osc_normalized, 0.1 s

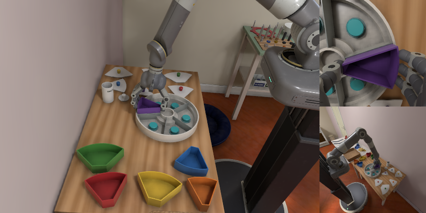R 590 -42 77, 8 9 -99, 100 -4 8, 104, tips 0 -67 176, 30 57 178, 0 60 178, -30 57 178. Camera 493 829 812, 4 -76 -65, -99 -13 9

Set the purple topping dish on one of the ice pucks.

[0.000, 0.000, 0.000, 0.000, 0.000, 0.000, -0.39, 0.000, -0.051, 0.000, 0.000, 0.032, 0.000, 0.000, 0.032, 0.000, 0.000, 0.026, 0.000]
